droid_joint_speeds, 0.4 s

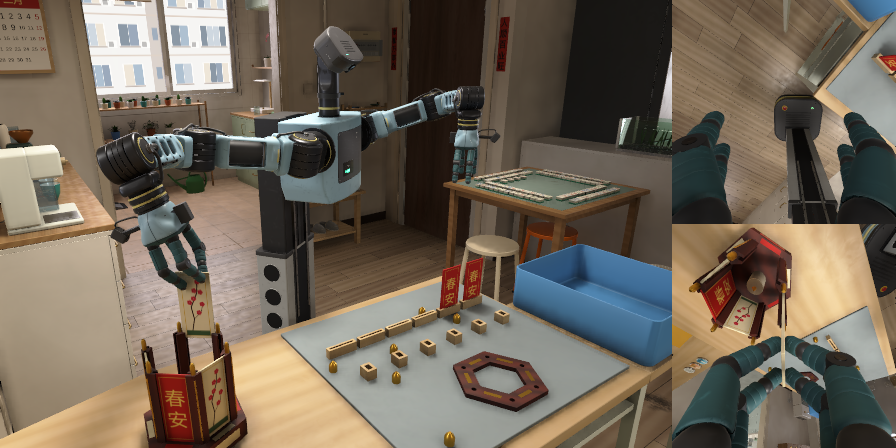R joints 76 131 -76 63 -61 94 8, 89 -725 271, 36 12 -93, -30 95 0, 0, tips 18 -7 130, 19 6 131, -19 6 130, -19 -7 130. L joints 108 41 -90 106 -73 98 -24, 430 130 291, 0 0 -100, 0 -100 0, 112, tips 19 66 131, 19 -66 131, -19 -66 131, -19 66 131. Torso joints 754. Base. Camera 606 -1351 620, -35 88 -32, 93 37 -1

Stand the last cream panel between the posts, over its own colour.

[0.22, 0.03, -0.43, 0.12, -0.02, -0.32, -0.08, 1.00, 0.000, 0.000, 0.000, 0.000, 0.000, 0.000, 0.000, 0.000, 0.000, 0.000, 0.000, 0.000, 0.00, 0.00, 0.00, 0.00, 0.00, 0.00, 0.00, 0.00, 0.000, 0.000, 0.000, 0.000, 0.000, 0.000, 0.000, 0.000, 0.000, 0.000, 0.000, 0.000, 0.000, 0.000, 0.000, 0.000]
